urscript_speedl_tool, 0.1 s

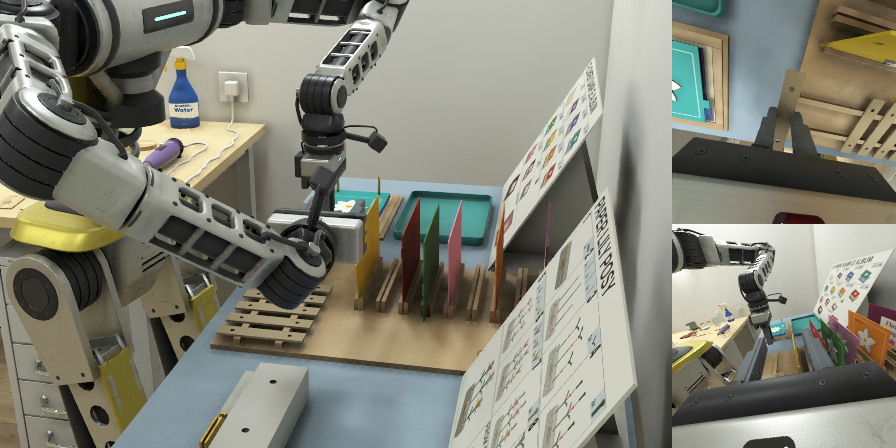R -5 401 1082, 24 0 97, 97 0 -24, 50. L -25 527 1357, 0 100 0, -23 0 -97, 21. Base. Camera 585, -1 36 93, 100 1 0

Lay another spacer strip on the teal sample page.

speedl(in_tool([0.000, 0.000, 0.000, 0.00, 0.00, 0.00]), a=5) # right
rq_move(140) # right
speedl(in_tool([0.023, -0.232, -0.029, 0.00, 0.00, 0.00]), a=5) # left
rq_move(255) # left
set_base([0.000, 0.000, 0.00])
